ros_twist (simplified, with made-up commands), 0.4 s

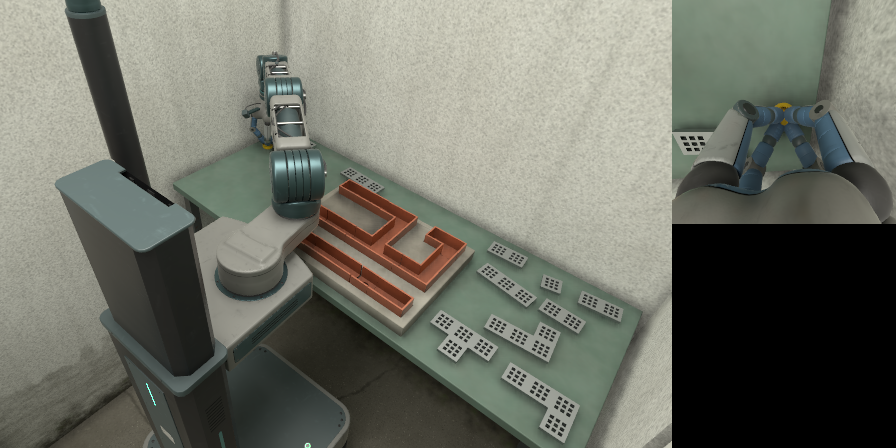R 570 459 33, 0 8 -100, 74 68 6, 7, tips 0 -13 156, 13 0 156, 0 13 156, -13 0 157. Base. Camera -384 -527 857, 61 43 -66, 62 -78 6

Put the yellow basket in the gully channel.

twist: {linear: {x: 0.001, y: -0.002, z: 0.034}, angular: {x: 0.00, y: 0.00, z: 0.00}}
gripper: {position: 0.000}
thumb: {thumb_x: 0.000, thumb_y: 0.000, thumb_z: 0.000}
index: {index_x: 0.000, index_y: 0.000, index_z: 0.000}
middle: {middle_x: 0.000, middle_y: 0.000, middle_z: 0.000}
ring: {ring_x: 0.000, ring_y: 0.000, ring_z: 0.000}
cmd_vel: {linear: {x: 0.000, y: 0.000}, angular: {z: 0.000}}
